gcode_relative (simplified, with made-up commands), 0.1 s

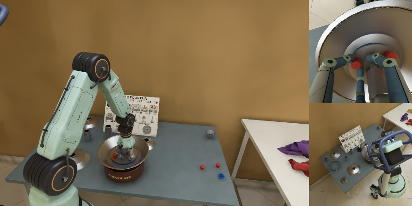R 350 -160 142, 0 -1 -100, 71 71 0, 34, tips 0 -26 147, 21 12 147, -21 12 147. Base. Camera -441 -356 913, 88 6 -47, 9 -100 4

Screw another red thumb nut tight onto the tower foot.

G91 G1 X0.5 Y-2.1 Z0.1 A0.0 B0.0 C0.0 S32.7
M100 (thumb) 0.0 -2.2 0.3
